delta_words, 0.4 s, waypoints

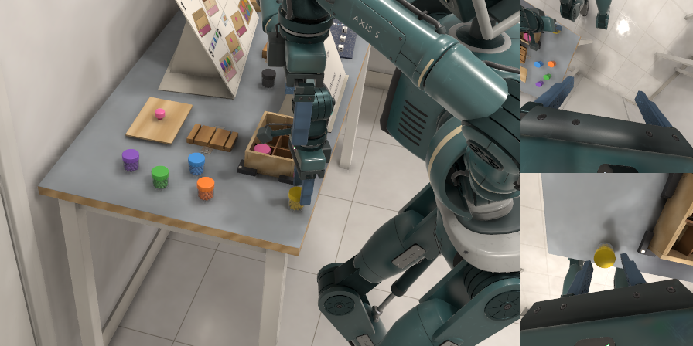R 137 979 1126, 0 100 -1, -18 1 98, 50. L 81 584 839, 0 100 0, 5 0 -100, 110. Base. Camera 1024, 3 64 77, 100 -5 0

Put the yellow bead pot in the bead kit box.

R right 0 close 50 B500500500
